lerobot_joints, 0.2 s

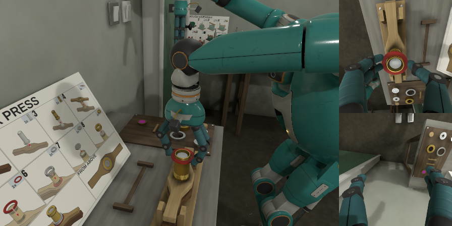R joints 124 62 -76 85 -70 102 143, 524 -174 295, 0 0 -100, 0 100 0, 126, tips 0 -75 146, 12 74 147, -12 74 147. L joints 111 88 -97 95 -75 77 9, 502 388 123, 0 0 -100, 94 -33 0, 51, tips 0 34 145, 12 -33 147, -12 -34 147. Torso joints 432. Camera 518 863 473, 3 -89 -45, -100 -5 2
{"right_j1.pos": 123.6, "right_j2.pos": 61.6, "right_j3.pos": -76.3, "right_j4.pos": 84.6, "right_j5.pos": -70.1, "right_j6.pos": 102.1, "right_j7.pos": 142.6, "right_grip.pos": 100, "right_thumb_x.pos": 0.0, "right_thumb_y.pos": -74.9, "right_thumb_z.pos": 145.6, "right_index_x.pos": 11.5, "right_index_y.pos": 73.6, "right_index_z.pos": 146.7, "right_middle_x.pos": -11.5, "right_middle_y.pos": 73.6, "right_middle_z.pos": 146.7, "left_j1.pos": 111.1, "left_j2.pos": 87.8, "left_j3.pos": -96.6, "left_j4.pos": 95.4, "left_j5.pos": -75.3, "left_j6.pos": 77.5, "left_j7.pos": 8.8, "left_grip.pos": 40, "left_thumb_x.pos": 0.0, "left_thumb_y.pos": 34.0, "left_thumb_z.pos": 145.4, "left_index_x.pos": 11.5, "left_index_y.pos": -33.3, "left_index_z.pos": 146.8, "left_middle_x.pos": -11.5, "left_middle_y.pos": -34.3, "left_middle_z.pos": 146.7, "t1.pos": 432.4}

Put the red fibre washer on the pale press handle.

{"right_j1.pos": 123.6, "right_j2.pos": 61.6, "right_j3.pos": -76.3, "right_j4.pos": 84.6, "right_j5.pos": -70.1, "right_j6.pos": 102.1, "right_j7.pos": 142.6, "right_grip.pos": 100, "right_thumb_x.pos": 0.0, "right_thumb_y.pos": -74.9, "right_thumb_z.pos": 145.6, "right_index_x.pos": 11.5, "right_index_y.pos": 73.6, "right_index_z.pos": 146.8, "right_middle_x.pos": -11.5, "right_middle_y.pos": 73.6, "right_middle_z.pos": 146.8, "left_j1.pos": 109.4, "left_j2.pos": 87.3, "left_j3.pos": -96.9, "left_j4.pos": 95.7, "left_j5.pos": -76.0, "left_j6.pos": 75.6, "left_j7.pos": 9.2, "left_grip.pos": 28, "left_thumb_x.pos": 0.0, "left_thumb_y.pos": 24.5, "left_thumb_z.pos": 143.8, "left_index_x.pos": 11.5, "left_index_y.pos": -24.8, "left_index_z.pos": 145.6, "left_middle_x.pos": -11.5, "left_middle_y.pos": -25.7, "left_middle_z.pos": 145.6, "t1.pos": 432.4}
